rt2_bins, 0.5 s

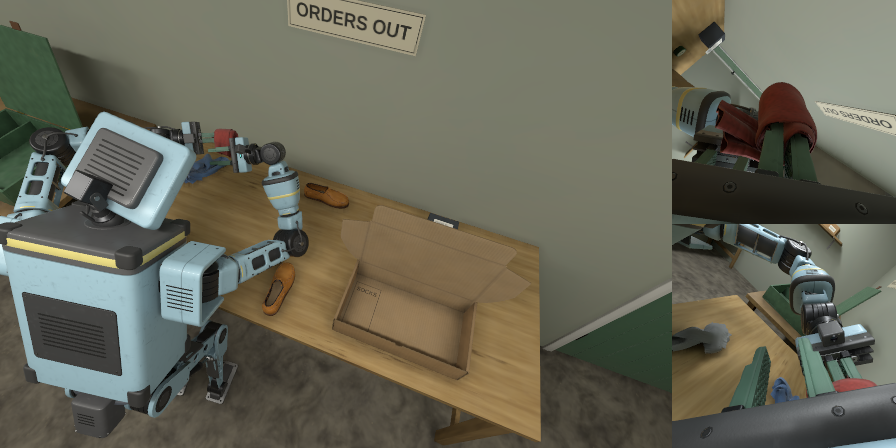R 486 -126 319, -12 97 -19, 60 22 77, 30. L 587 -109 320, 25 -97 7, 58 21 79, 4. Base. Camera -269 -641 1071, 60 6 -79, 19 -98 6

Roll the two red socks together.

0 119 126 130 127 129 127 185 128 128 128 128 128 128 255 128 128 128
